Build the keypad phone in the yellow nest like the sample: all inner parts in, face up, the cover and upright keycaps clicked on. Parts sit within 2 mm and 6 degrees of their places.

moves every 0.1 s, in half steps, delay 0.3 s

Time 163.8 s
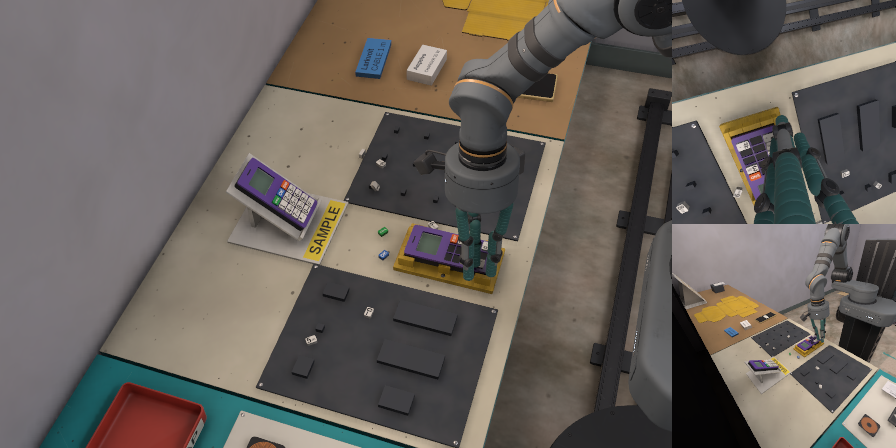C550 R535749439502598482516482403024e576636448

R498482500
R500476502496496500500
R497484510498484504500
R489496519499466508500
R480504533501440512500
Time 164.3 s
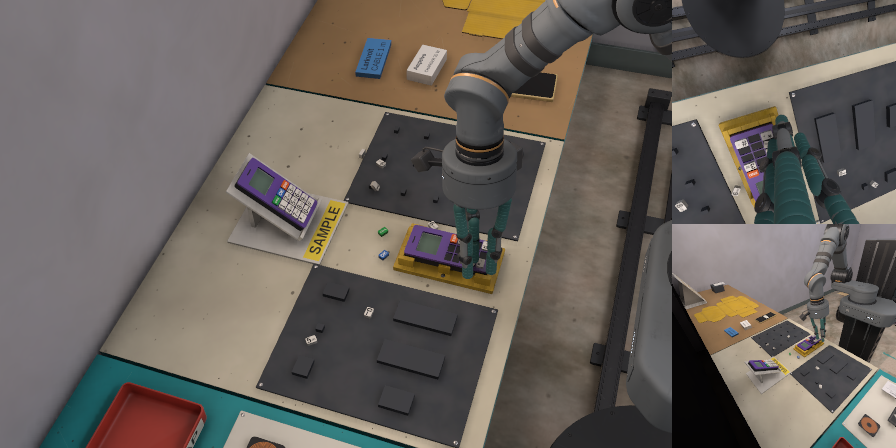C550 R535747439503598480516480403025e577635449

R475506544501418514500
R473506550503406516500e481518519
R471508552503404518500
R473506552503404518500
R471506552503402516503
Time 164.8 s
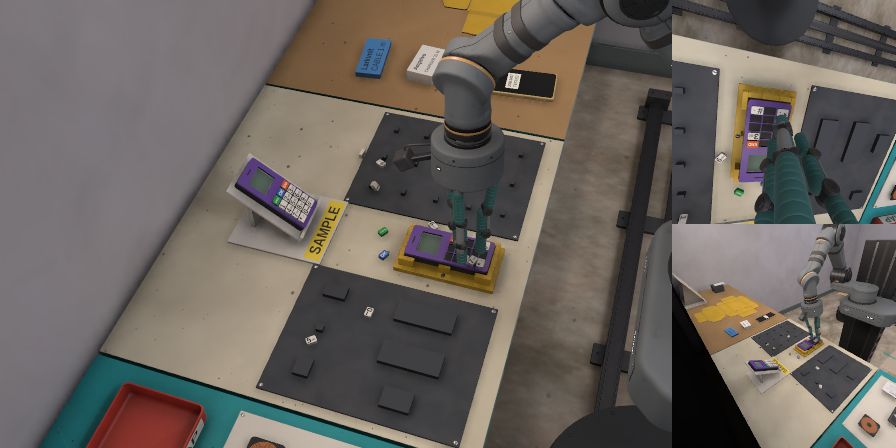C550 R531746447503598481563483424025e574636452

R471508552503402516500
R471508552503402516500
R473506552503402514500
R471506552505402512500
R471506552505402512500e483520519
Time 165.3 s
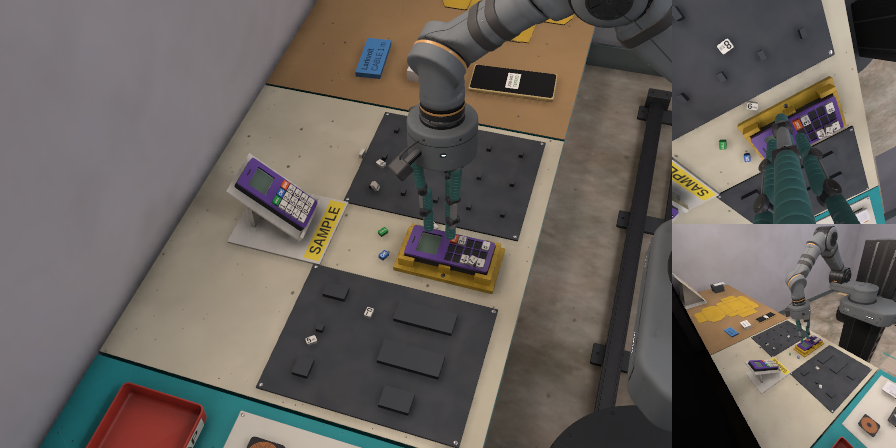C550 R523748461502599486600498503028e568640458

R473506552503402512500
R473506552503402510500
R471508552505402510500
R471508550505402508500
R473506552505402508500
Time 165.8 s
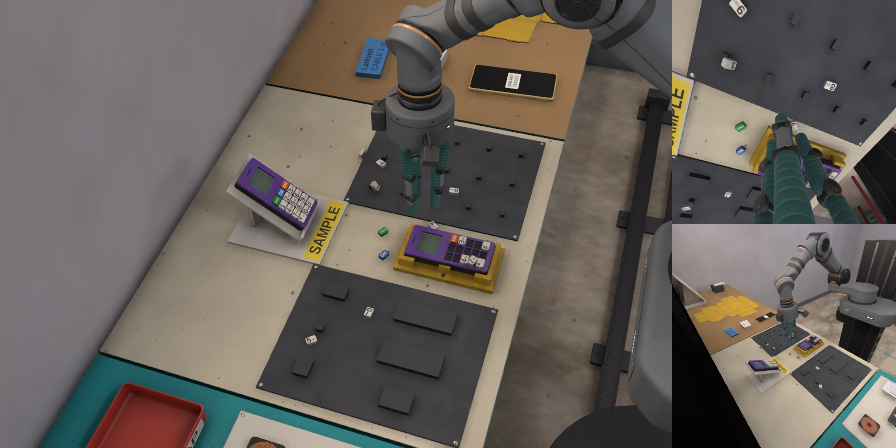C550 R515749475502599490559507581028e562645464

R471506552506402506500
R471506552506402506500
R471506550504402504500e479526521
R473506552506402504500e481530521
R473510552506402504500
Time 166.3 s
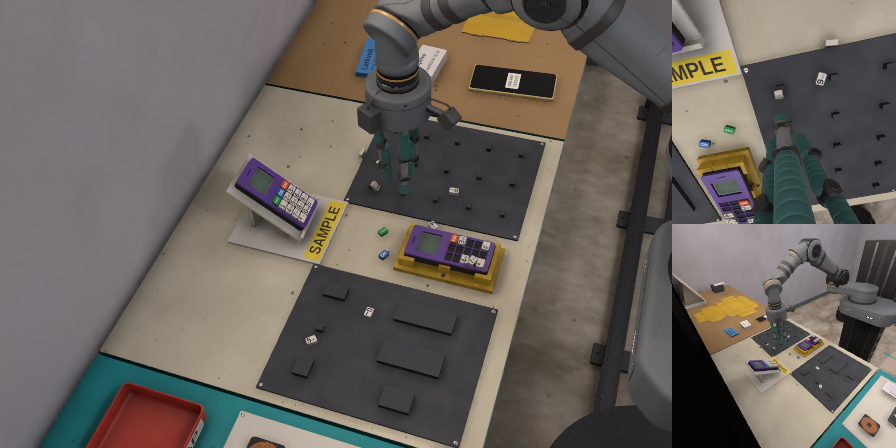C550 R507751489501600495472505596028e555649470

R473510548506408502500
R478510537504428502500
R484508525504450502500
R495504514504474502500
R498500504502492500500
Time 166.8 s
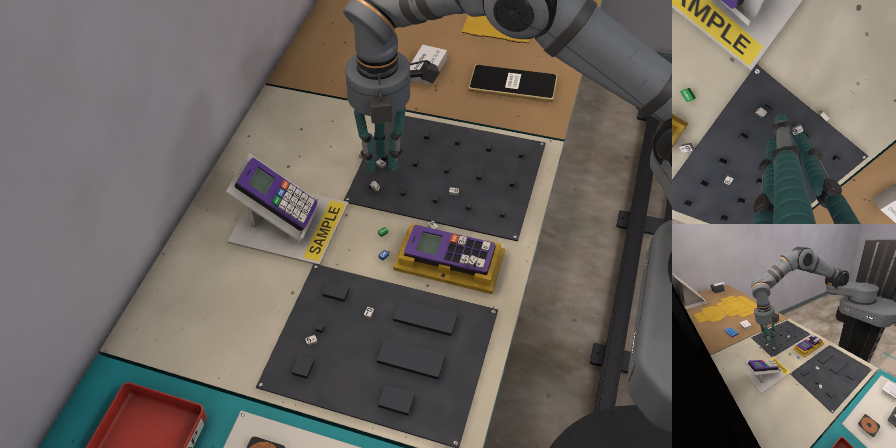C550 R500753502501600498408501540028e548656476

hold
hold
R500506500
R502512500
R502518500
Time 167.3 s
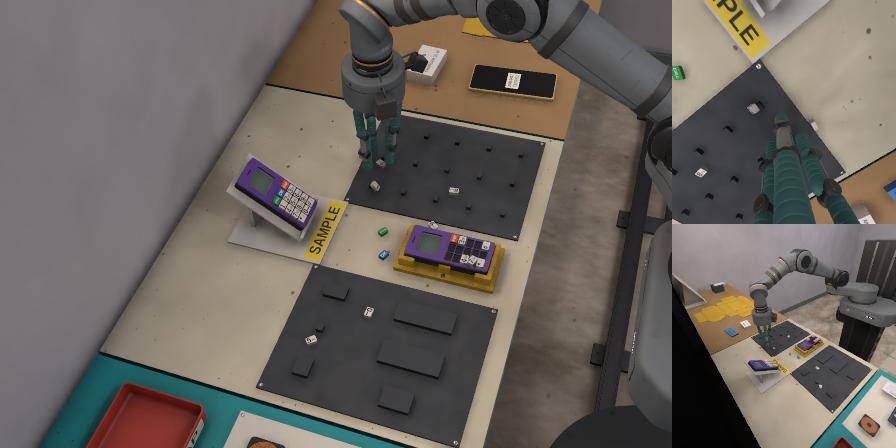C550 R499754505500600500403500524028e546658477

R500520500
R500514500
R500508500
hold
R500500500500500500488
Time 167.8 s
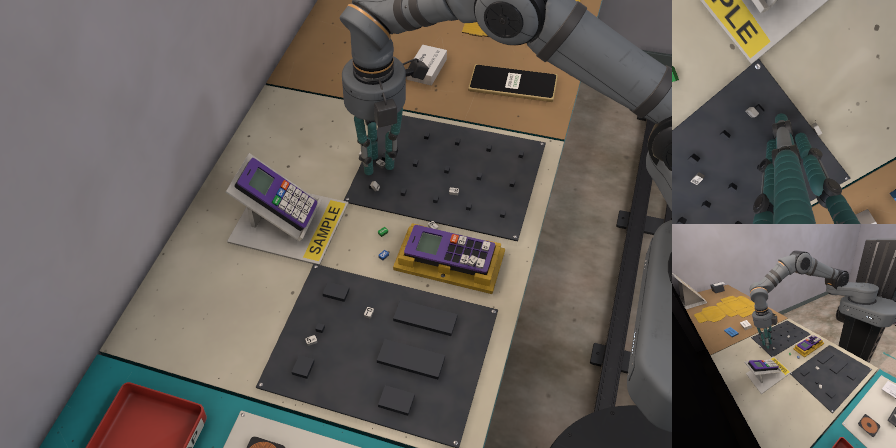C550 R499758505500600500403500525028e546660478

hold
R500500500
hold
hold
hold
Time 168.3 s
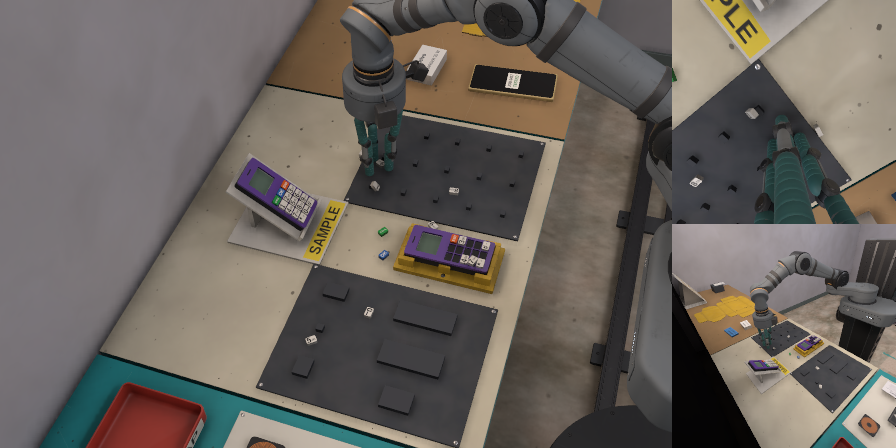C550 R499758505500600500403500525021e546660478

R500500500
R502494498
R507488492500504500500
R518482473500518500500
R533480454500532500500
R546480435500542500500
R555482423498548500500e555458459
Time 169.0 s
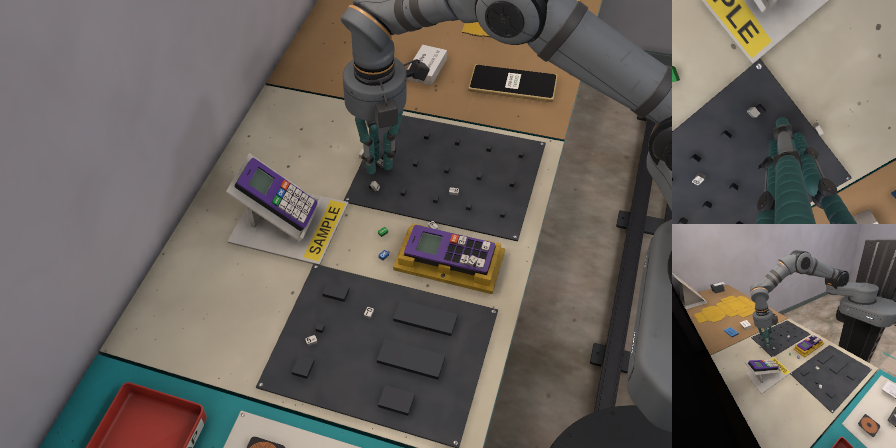C550 R499757504500600500403500526019e546659477

R558484418498552500500
R559484418498554500500
R558484416498554498500
R558484418498554498500
R558484418498554498500
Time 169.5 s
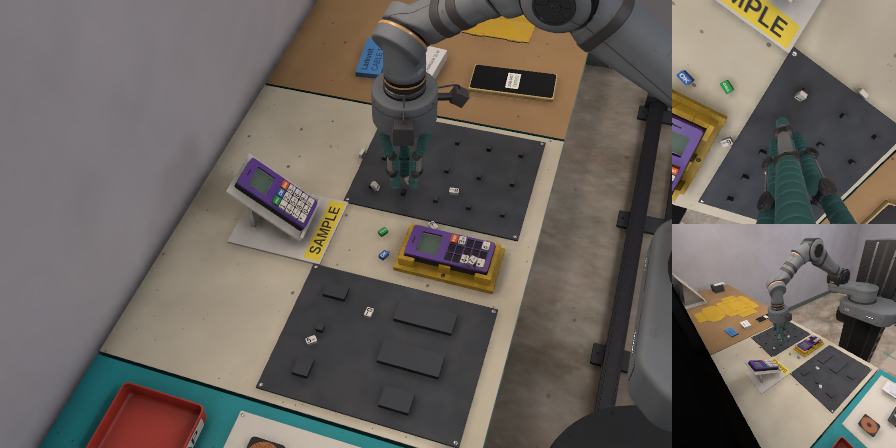C550 R512752487500600500420499560019e559648468

R559486418496554500500
R555492423496550500500
R546500433498544498500
R531506454498532498500
R518508475498518498500
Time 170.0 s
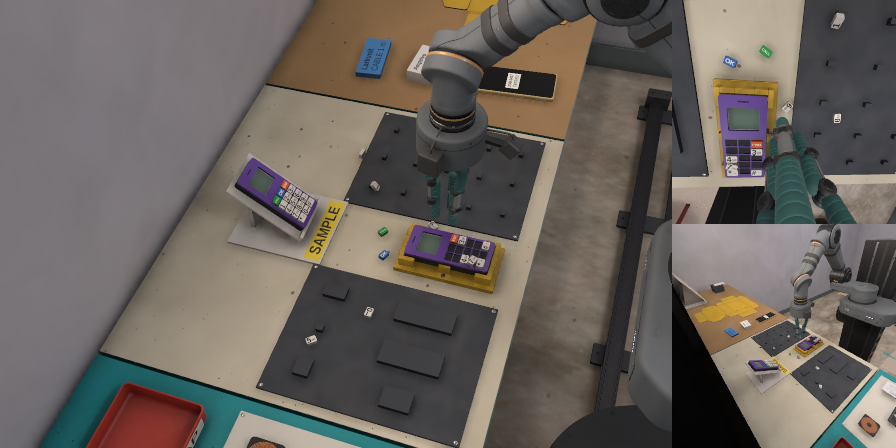C550 R527748465500600500459500591019e573637455

R507504490
hold
hold
hold
R500502500502502506500
